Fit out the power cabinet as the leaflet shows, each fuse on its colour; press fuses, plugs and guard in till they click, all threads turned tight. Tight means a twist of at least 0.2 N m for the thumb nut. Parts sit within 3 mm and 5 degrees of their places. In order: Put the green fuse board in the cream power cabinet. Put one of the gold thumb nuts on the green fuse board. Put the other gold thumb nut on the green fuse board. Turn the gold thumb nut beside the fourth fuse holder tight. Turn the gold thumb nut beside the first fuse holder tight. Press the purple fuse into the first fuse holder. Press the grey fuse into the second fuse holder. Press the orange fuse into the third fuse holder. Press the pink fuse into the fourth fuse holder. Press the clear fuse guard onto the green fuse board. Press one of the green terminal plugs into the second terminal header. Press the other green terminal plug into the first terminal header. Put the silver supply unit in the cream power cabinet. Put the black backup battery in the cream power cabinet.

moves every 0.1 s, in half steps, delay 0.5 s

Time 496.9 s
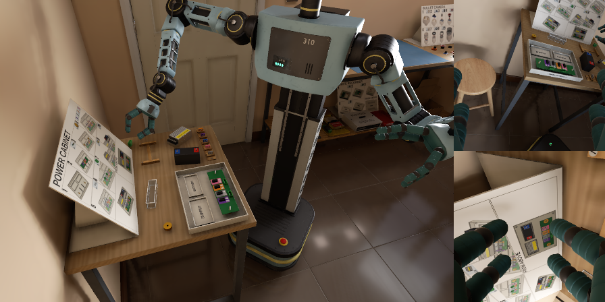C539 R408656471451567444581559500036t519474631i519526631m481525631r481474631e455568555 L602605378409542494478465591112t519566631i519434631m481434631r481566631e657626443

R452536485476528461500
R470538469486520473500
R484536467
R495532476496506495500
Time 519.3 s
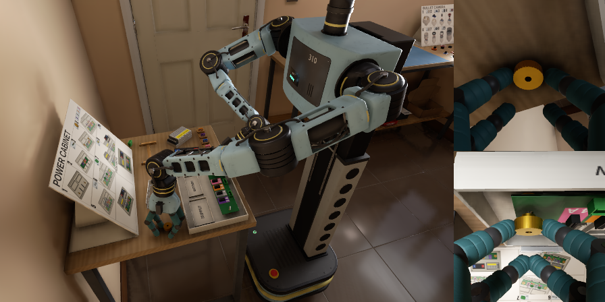C539 R491670435429567477531500405019t519482630i519517631m481505630r481494630e491605507 L458677374496597476599500484023t519519631i519480631m481480631r481520631e527593368

Lm500506500r500494500
Lm500506500r500494500
Lt500497499i500503499m500502499r500498499
Lt500493498i500510497m500506497r500494497
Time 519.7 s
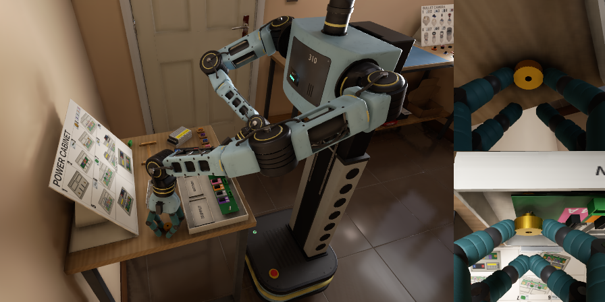C539 R491670435429567477531500405019t519482630i519517631m481505630r481494630e491605507 L458677374496597476599500484023t519518632i519480632m481487631r481513631e527593368

Lt500490496i500516494m500512493r500488493
L502496501t500488496i500519493m500514492r500486492
L502482501500496500500t500489496i500518493
L505466503500488500500m500513493r500487493e496478493
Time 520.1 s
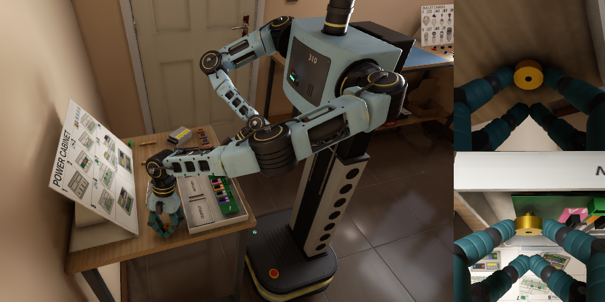C539 R491670435429567477531500405019t519482630i519517631m481505630r481494630e491605507 L458677374496597476599500484022t519518632i519480632m481493631r481507632e527593368

L510458505500472500500e493474496
L519460507500456500500
L531462513500436500500
L546460520500422500500
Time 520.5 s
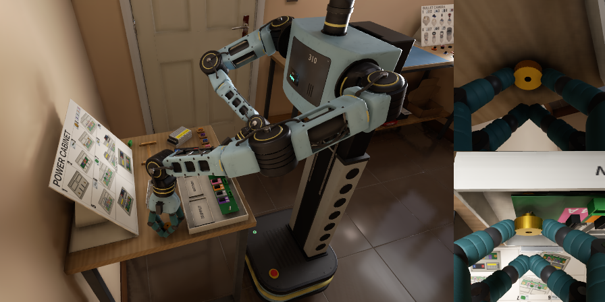C539 R491670435429567477531500405019t519482630i519517631m481505630r481494630e491605507 L458677374496597476599500485019t519516631i519481631m481495630r481506630e527593368

L563462527499412498500
L577466533499408498500e516482464
L588470536499406498500e522484456
L598474539499404498500e529486450
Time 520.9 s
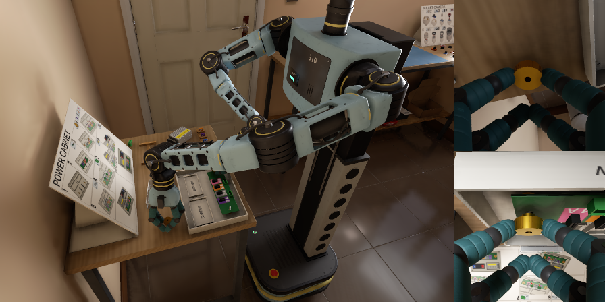C539 R491670435429567477531500405019t519482630i519517631m481505630r481494630e491605507 L460670376501597476600500507019t519516631i519481631m481495630r481506630e527588365

L603478542501404498500e532494448
L605482543501404498500e538496447
L605486541501406498500e541500448
L602490540501406498500e543504449
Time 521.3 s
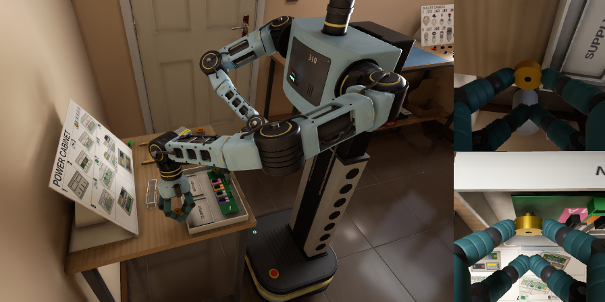C539 R491670435429567477531500405019t519482630i519517631m481505630r481494630e491605507 L474664382514597481578501563019t519516631i519481631m481495630r481506630e530585359

L593496539501406498500e544508453
L583504533501406498500e545510457
L567508528501412498500
L552514520501422498500
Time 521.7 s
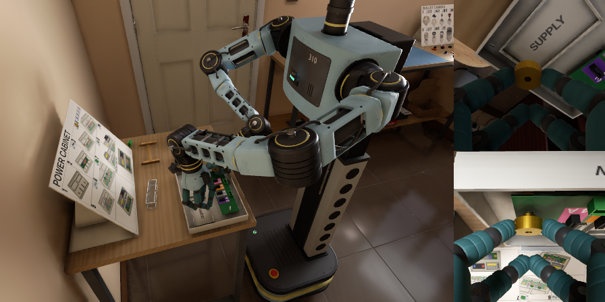C539 R491670435429567477531500405019t519482630i519517631m481505630r481494630e491605507 L490661388521597490539501592019t519516631i519481631m481495630r481506630e536584350

L536518514501438498500
L524522509501454498500
L514526506499472498500
L507528504
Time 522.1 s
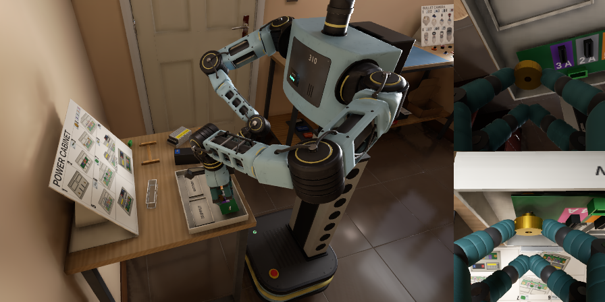C539 R491670435429567477531500405019t519482630i519517631m481505630r481494630e491605507 L504661394523597503485500599019t519516631i519481631m481495630r481506630e544585342

L503520503500496500500
hold
L502502501
hold
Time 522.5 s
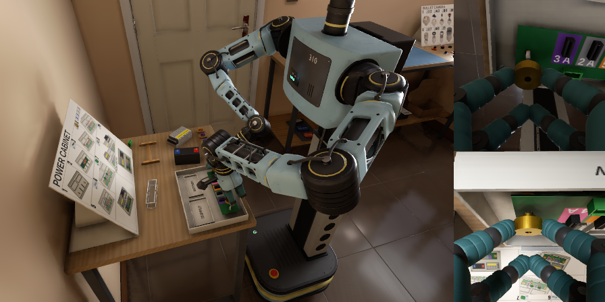C539 R491670435429567477531500405019t519482630i519517631m481505630r481494630e491605507 L509665396522597511455500589019t519516631i519481631m481495630r481506630e548588339

hold
hold
L501502502
L501504502
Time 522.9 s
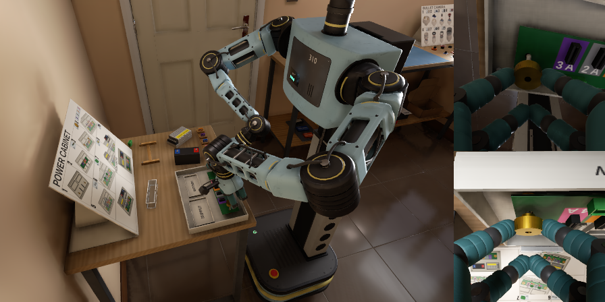C539 R491670435429567477531500405019t519482630i519517631m481505630r481494630e491605507 L510667396522597511453500588019t519516631i519481631m481495630r481506630e549589339

L501508502
L501510502
L501512502
L501512502
L502512501
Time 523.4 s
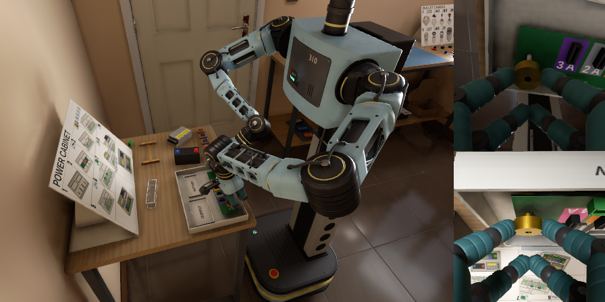C539 R491670435429567477531500405019t519482630i519517631m481505630r481494630e491605507 L510668396522597511453500588019t519516631i519481631m481495630r481506630e549589339

L502512499
L502512499
L501510502
L501508502
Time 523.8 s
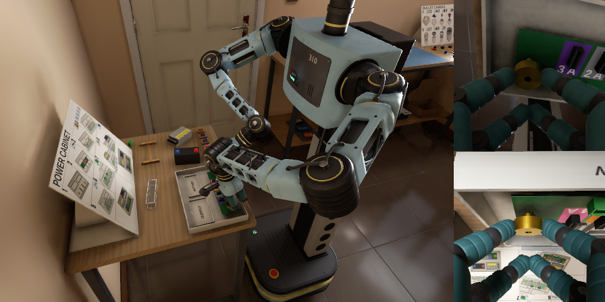C539 R491670435429567477531500405019t519482630i519517631m481505630r481494630e491605507 L510670396522597511453500588019t519516631i519481631m481495630r481506630e548590340

hold
hold
hold
Rt500505499i500491497m500493497r500507497
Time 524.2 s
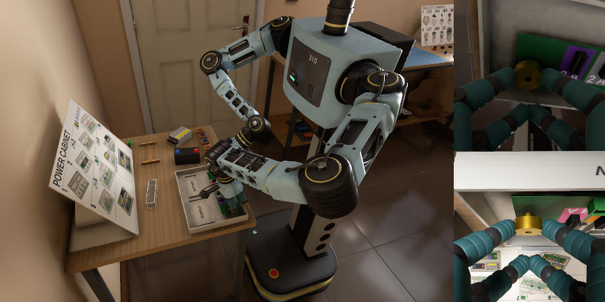C539 R491670435429567477531500405019t519482630i519517631m481505630r481494630e491605507 L510672396522597511454500589019t519516631i519482631m481495630r481506630e548591340

R498498501t500499500i500499500m500500499r500501500
R498498501504498493500t500498500i500502500m500502500r500498500
R496498499507496483500t500496500i500504500m500504500r500496500e489478505
R495498497517486474500t500492500i500507500m500513500r500487500
R494498495523476466500t500494500i500507500m500514500r500485500
R496498493530460462500t500499500i500503500m500512500
R495498491531444459500t500502500i500499500r500493500
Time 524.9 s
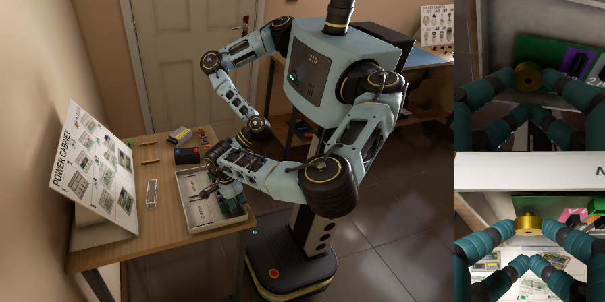C539 R491670435429567477531500405021t519481631i519518631m481507630r481494631e491605507 L509672396522597511453500589019t518516631i519482631m481495630r481506630e548591340

R499500490532426461500
R501500489530410462500
R505502490526398467500
R506500492518390471500
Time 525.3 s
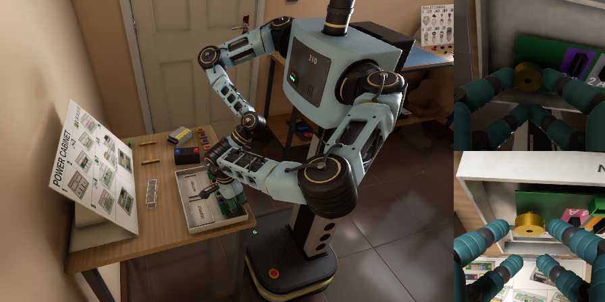C539 R490670434446581479543505410035t519474631i519525631m481520630r481480631e488598510 L509672397522597511453500589019t518516631i519481631m481495630r481506630e548591340

R511500495511384482500
R511498497507380488500
R515500500503376495500e496474487
R516500504501374498500
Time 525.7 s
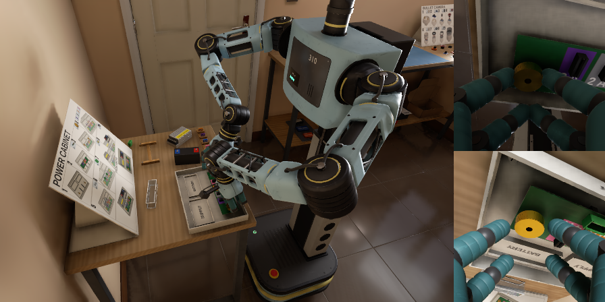C539 R490671433472593478576507436031t519476631i519523631m481523630r481477631e485588512 L509672397522597511453500589019t518516631i519481631m481495630r481506630e548591340

R516500505500376500500
R515500508500384500500
R511500509500394500500
R509502510500408500500
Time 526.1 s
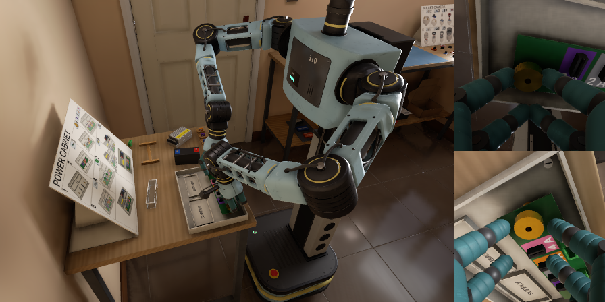C539 R492671432499597476600501499031t519476631i519523631m481523630r481477631e484582512 L509672397522597511453500589019t518516631i519481631m481495630r481506630e548591340

R507504508500426500500e500508479
R506504506500444500500e500504485
R503502503500466500500e500500485
hold
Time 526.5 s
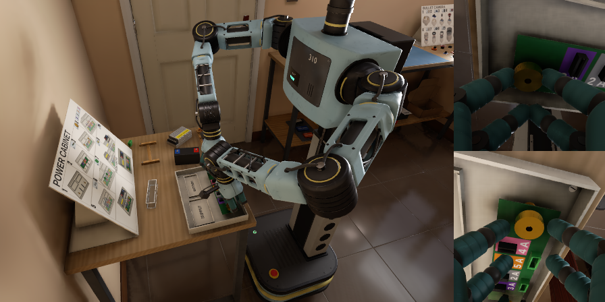C539 R495671433517597483571500571031t519476631i519523631m481523630r481477631e484581509 L509672397522597511453500589019t518516631i519481631m481495630r481506630e548591340

hold
hold
hold
hold
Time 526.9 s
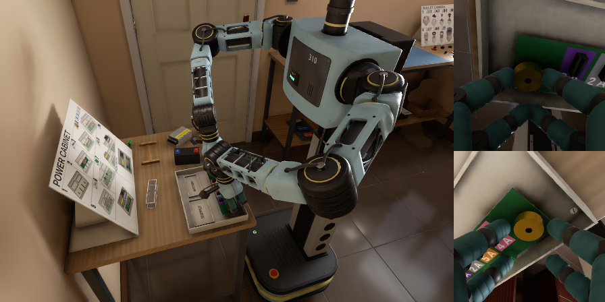C539 R496672434522597490541500591031t519476631i519523631m481523630r481477631e484582507 L509672397522597511453500589019t518516631i519481631m481495630r481506630e548591340

hold
hold
R502498499
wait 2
Rt500504500i500495500m500496500r500504500 Lt500485494i500526488m500520488r500480488
Lt500482492i500530485m500524485r500476485
Rt500504500i500495500r500504500
Rt500504500i500501500m500496500r500504500
Rt500504501i500501500m500497501r500504501
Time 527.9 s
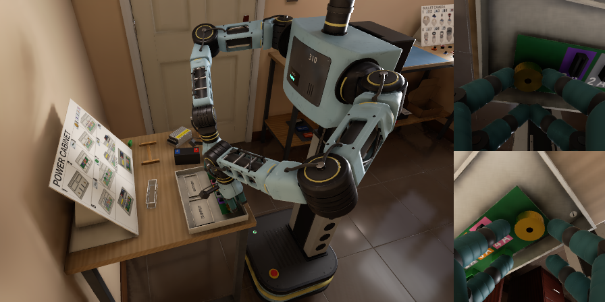C539 R496671434522597491538500593031t519476631i519523631m481523630r481477631e484582506 L509672397522597511453500589019t518516631i519481631m481495630r481506630e548591340

Rt500499500i500498499m500501500r500500501
Rt500506498i500487496m500491497r500509497
Rt500513494i500476491m500481491r500520491
Rt500518492i500471487m500475488r500525487
Rm500482491r500518490 L502502499
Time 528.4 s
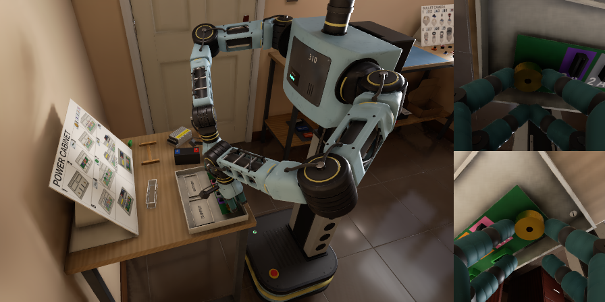C539 R496671434522597491538500593023t519481631i519520631m481518630r481482631e484582506 L509672397522597511453500589018t518516630i519482631m481495630r481505630e548591340

R500500500498508501500t500519492i500471486m500485493r500515492 L504500499500508500500
R499500498498520501500 L503498497500520500500
R499498496498540501500 L505496494500538500500
R496498495500558500500 L504496493500558500500e484490509
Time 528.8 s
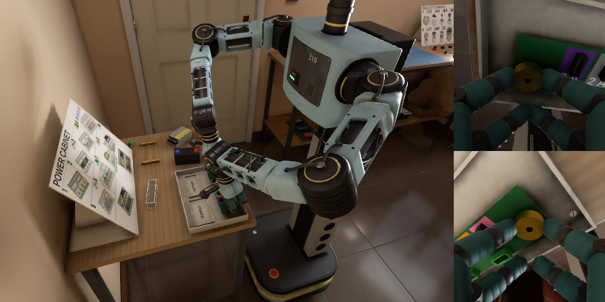C539 R496672434522597491538500593018t519483630i519518631m481506626r481495626e484582506 L509672397522597511453500589018t518516630i519482631m481495630r481505630e548591340

R494498494500580500500t500517493m500486492r500514492e500492513 L503498491500580500500
R491500492500600500500i500472487m500487493 L502498487500600500500
R489500493500618500500 L500498485500618500500
R486500494500632500500t500516494i500473488m500488494r500513493 L497498484500632500500e474482518
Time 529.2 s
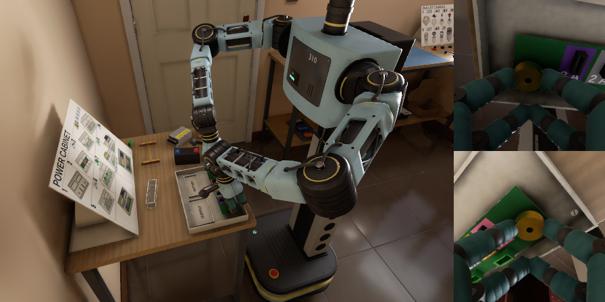C539 R496672433521597488547500588018t519484630i519518631m481505627r481495627e484582507 L510672396523597509463500593018t518516630i519482631m481495630r481505630e548591341

R484500496500640500500r500512493 L493498485500640500500e474478518
R484500501500644500500t500515494 L490498486498644501500e477474515
R485500505500646500500i500474488m500489494r500511494 L486498490498644501500e486478508
R486500508500648500500t500514495i500475489m500490495 L483498493500646500500e492476502
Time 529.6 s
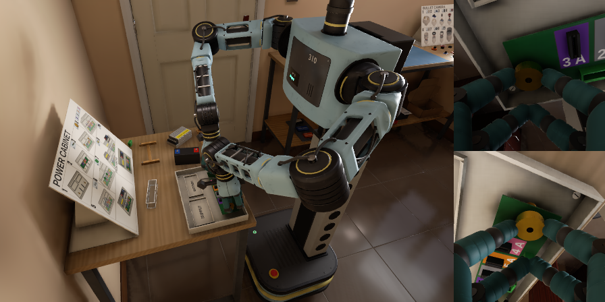C539 R494672432512597479586500551018t518484630i519518631m481505627r481495627e484581510 L510672394524597496517500599018t519516630i519482631m481495630r481505630e544589343

R488500510500648500500i500476489r500510495 L482498497500646500500e497470497
R491500513500648500500m500491495 L481498499500646500500e502472493
R494500514500646500500t500514495i500477490m500492496r500509495 L483498505500646500500e505470490
R497500518500646500500t500513495i500478491r500508496 L484498509500644500500e507468489
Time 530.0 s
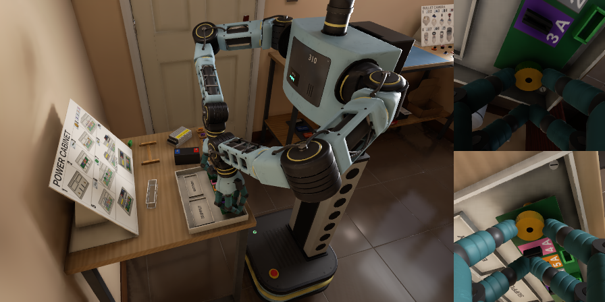C539 R491672432493597477595500470018t518483630i519518631m481506627r481495627e484583511 L508672391513597479585500553018t519516630i519482631m481495630r481505630e540585346

R501500518500646500500i500479491m500493496 L487498512500644500500
R505500517500648500500i500480492m500493497 L488498516500644500500e524482476
R509500516500648500500 L493498517500646500500e536498468
R513500515500648500500i500479491m500492496 L496498520500646500500e540508467
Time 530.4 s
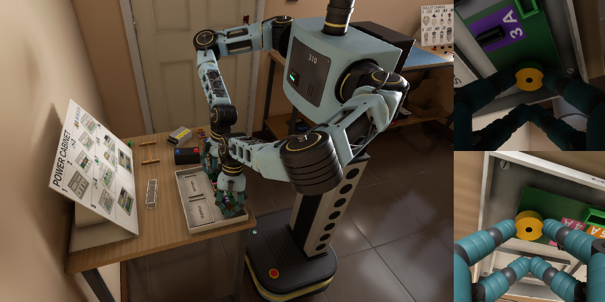C539 R488672434478597491538500407018t518483631i519517631m481506627r481494627e485589508 L505672390492597477595500469018t519517631i519483631m481495630r481505630e540580345

R516500512500646500500 L499498519500646500500e539506469
R519500509502646499500t500515494i500479491m500491495r500509495 L504498520500646500500e534508475
R520500504502646499500 L508498519500646500500e524498482
R521500502500646500500i500478490m500490495r500510494 L512498517500646500500e515502489
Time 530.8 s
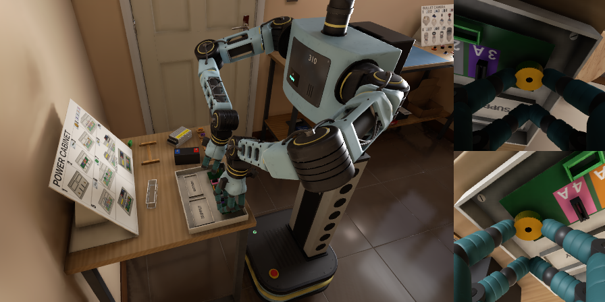C539 R488672438479597511453500412019t518482631i519517631m481506627r481494627e487596504 L502672393477597491537500407018t519517631i519483631m481495630r481505630e544577341

R520498498500648500500t501516494r500511494e516530510 L515498514500646500500e502496499
R519500494500648500500i499477490e515530516 L516498512500646500500
R518500490499642498500e515526521 L517498507500642500500
R515500487500632500500 L518498503500634500500
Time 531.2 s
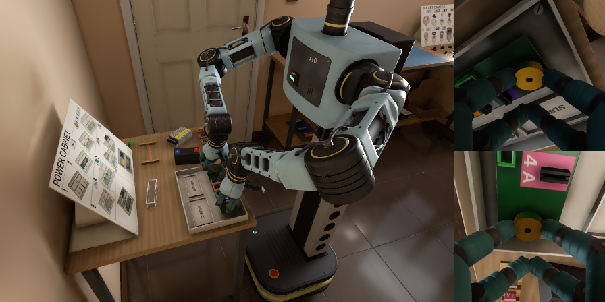C539 R491672440495597524402500479018t518482631i519517631m481506627r481494627e490603502 L502672396479597511453500412018t519517631i519483631m481495630r481505630e550578336

R510498486499618498500 L517498501500620500500
R507498488499604498500 L515498500500604500500
R505500488498584499500t500514495i499477490m500491496r500509496 L512498498500584500500
R503500491498564501500 L510498497500564500500
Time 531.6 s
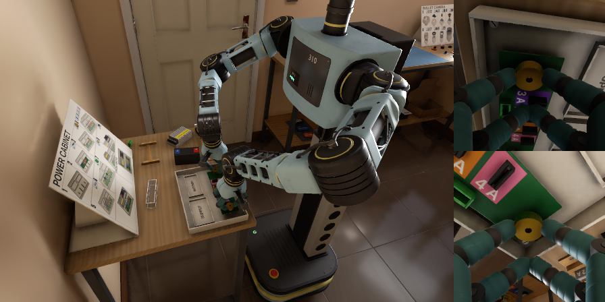C539 R495672439514597519421500561018t518482630i519517631m481506627r481494627e492608504 L505672398495597523402500478018t519517631i519483631m481495630r481505630e549577337

R502500493498542501500t500513495i499478490m500492496r500508496 L506498498500542500500
R501498498500522500500t500512496i499479491m500493497
R501498498i499480491m500494497r500507496
Rt500511496i499480492m500495497r500506497
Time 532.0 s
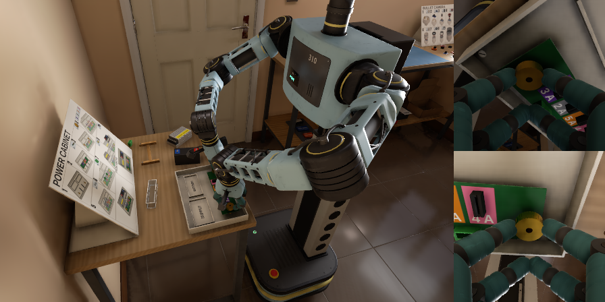C539 R497672437524597507474500597018t519483630i519517631m481506627r481494627e495612509 L508672398510597522409500542018t519517630i519483631m481495630r481505630e546578339

Ri499481492
Ri499482493m500495498r500505498
Rt500505498i500490497m500498499r500503499 Lt500490497i500515494m500513494r500487494
Rt501500500i500499500m500499500r500500499 Lt500501500i500501500m500499500r500499500
